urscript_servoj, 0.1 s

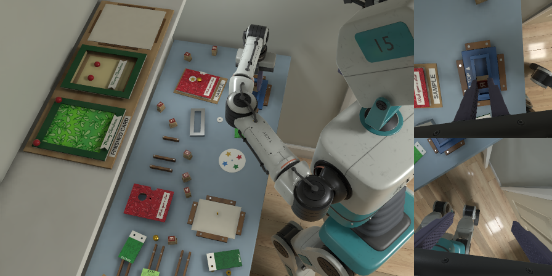R joints -13 130 45 126 -44 85 -125, 294 -229 271, 0 0 -100, 0 -100 0, 128. L joints 90 -5 -95 50 93 -86 2, 545 -39 55, 0 0 -100, -80 -61 0, 21. Torso joints 312. Base. Camera -146 651 1313, 43 -29 -86, -63 -78 -6
servoj([-0.2295, 2.2724, 0.7860, 2.2059, -0.7600, 1.4912, -2.1732]) # right
rq_move(0) # right
servoj([1.5630, -0.0854, -1.6508, 0.8732, 1.6183, -1.5041, 0.0376]) # left
rq_move(214) # left
set_torso([0.312])
set_base([0.000, 0.000, 0.0000])

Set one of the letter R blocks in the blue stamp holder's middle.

servoj([1.5449, -0.0907, -1.6552, 0.8631, 1.6063, -1.4891, 0.0338]) # left
rq_move(255) # left
set_base([0.000, 0.000, 0.0002])
